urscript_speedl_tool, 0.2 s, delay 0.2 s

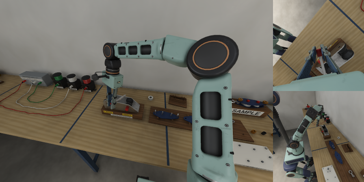R -141 421 397, -15 97 -19, -73 2 68, 20. Base. Camera 616, 0 64 77, 100 0 0

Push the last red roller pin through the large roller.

speedl(in_tool([0.005, 0.005, 0.002, 0.01, -0.01, -0.02]), a=5)
rq_move(253)
set_base([0.000, 0.000, 0.00])
